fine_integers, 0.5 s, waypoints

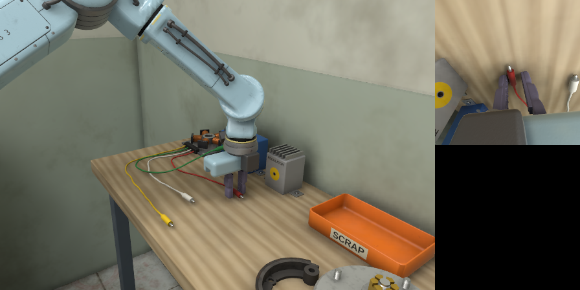R 644 -27 864, 0 -1 -100, -100 4 0, 21. Camera 233 -535 1230, 53 76 -38, 82 -57 1
64425,-2711,86423,21728,-22673,126,2149

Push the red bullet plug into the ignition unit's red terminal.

64410,-2674,86469,21741,-22664,138,139
